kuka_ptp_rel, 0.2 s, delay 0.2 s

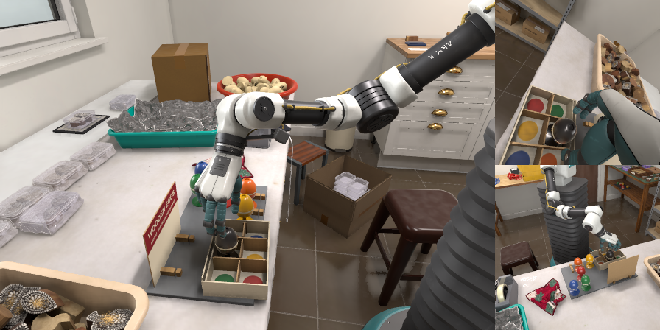R joints 24 34 79 55 -74 -37, 525 -411 125, -1 1 -100, 86 51 -1, 58, tips 15 10 124, 24 83 125, 6 83 125, -10 41 61, -21 39 56. Torso joints 396. Base. Camera 759 5 546, -49 -70 -52, -81 58 -2

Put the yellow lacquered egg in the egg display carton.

PTP_REL {A1 -6.21, A2 3.37, A3 4.73, A4 -2.50, A5 4.70, A6 10.89}
GRIP(58.0)
SET_ring({ring_x 0.0, ring_y 0.0, ring_z 1.1})
